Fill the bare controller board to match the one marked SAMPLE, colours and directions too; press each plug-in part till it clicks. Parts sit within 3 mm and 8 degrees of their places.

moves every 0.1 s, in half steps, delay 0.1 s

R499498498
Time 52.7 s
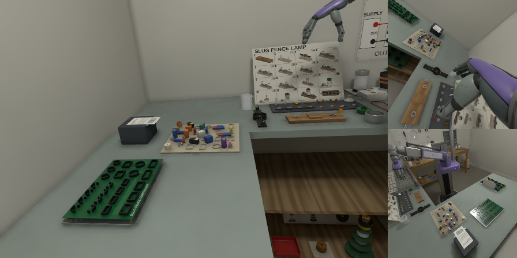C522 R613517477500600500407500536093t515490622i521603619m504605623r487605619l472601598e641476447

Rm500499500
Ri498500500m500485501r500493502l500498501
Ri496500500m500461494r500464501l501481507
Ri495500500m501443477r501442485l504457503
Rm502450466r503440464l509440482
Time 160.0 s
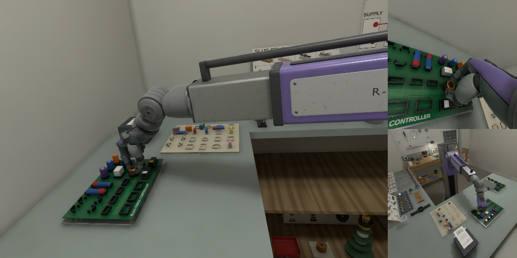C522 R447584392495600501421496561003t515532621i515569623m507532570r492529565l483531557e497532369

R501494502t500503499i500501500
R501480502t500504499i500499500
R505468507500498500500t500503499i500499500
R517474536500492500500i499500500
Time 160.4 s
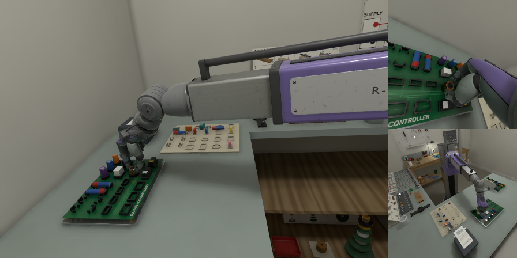C522 R447581393495600501421496561004t515532621i515570623m507532570r492529565l483531557e497529369

R534484571500486500500t500497500i500501500m500500503r500500503l500500502
R545492595500480500500t499491501m500501508l500500508
R550498605499476498500t499491501i500501500m500501506r499501509l500500506
R551500607499472498500t500493501m500503510l500501508
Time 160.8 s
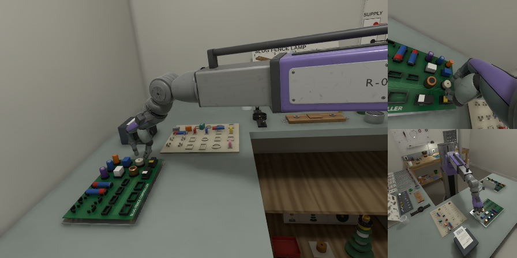C522 R454578409496600500414496551008t515529621i515571623m507533575r493529568l483531561e505528388

R551498607501468497500i500501500r499502506l499501505
R551498607501466497500m499502507r500501503l499501504
R552498609501466497500t500499500m499501504r500501503
R552498611501466497500l500501504
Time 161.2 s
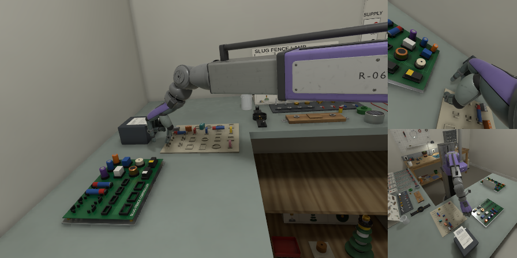C522 R465579432498600500404498529014t515524622i515572623m506535584r492531576l482532567e514527414

R552500609499468498500m500501502
R552500609499470498500
R551500607501472497500
R544500593502476499500
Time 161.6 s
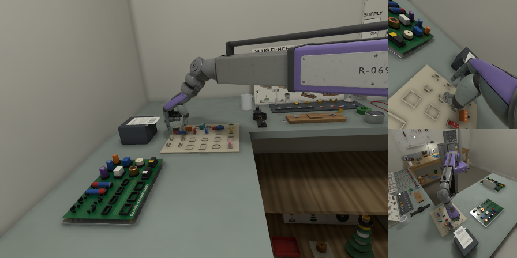C522 R476579456499600499400499506015t515524622i515572623m506536586r492531578l482533570e521527442

R536500576502482499500
R526502554501488497500
R519502536
R510500516500498500500
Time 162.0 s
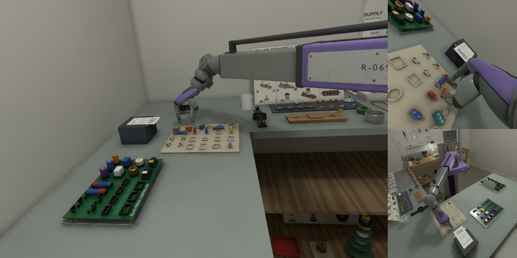C522 R483580471500600500400500493015t515524622i515572623m506536587r492531578l482533570e525528456

hold
hold
hold
hold
hold
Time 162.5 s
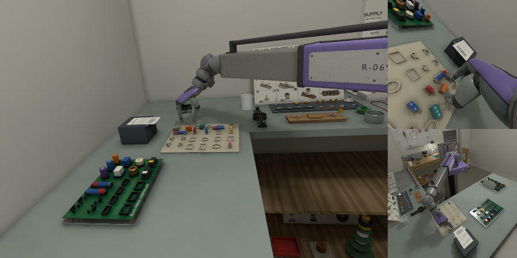C522 R484580472500600500400500493015t515524622i515572623m506536587r492531578l482533570e525528457

R501498496
hold
hold
hold
R500510500
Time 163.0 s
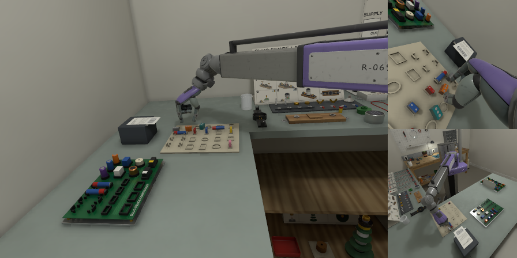C522 R484580472500600500400500493015t515524622i515572623m506536587r492531578l482533570e525528457

R499522498
R499526498
R502524499t500501500i500501500
R502518499t500504500i500497500
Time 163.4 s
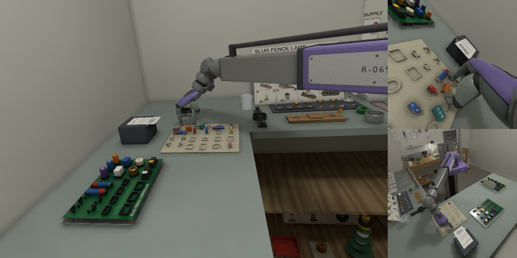C522 R483584472500600500400500493015t515524622i515572623m506536587r492531578l482533570e525533457

R502508499i500497500
R501504497t500504500
Rt500503500i500497500
Rt500503500i500497500
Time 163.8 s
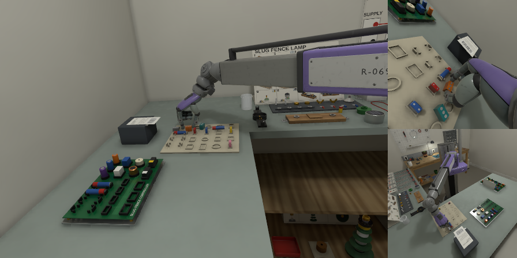C522 R483587472500600500400500493010t515528622i515569623m506536587r492531578l482533570e525534457

R500498500t500503501i500497500
Rt500499500i500499500
Rt501506498i501493499m500499499r500500498l501500499
R502498499t501513495i502487497m500498496r500499496l501499496
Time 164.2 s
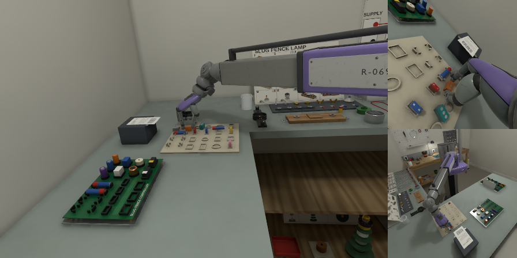C522 R483587472500600500400500493008t515528622i515568623m506536587r492531578l482533570e525534457

R501494497t501516494i502484496l502499496
R500480494502502499500m500498496r500499496l502499496
R498466484502504499500m500498496r500499496l502500496
R489460453500514500500t502515495m500498496r500499496l501499496
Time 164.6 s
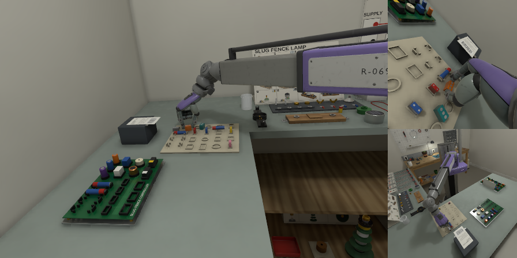C522 R483584471500600500400500494004t515530621i515566622m506534582r492530574l483531565e524531455

R479464418500526500500m500499496r500499496l501499496
R472474391500536500500m500499496r500499496l500499496
R468482382500544500500m500499496r500499496
R467490378500552500500m500499496r500499496l500500498
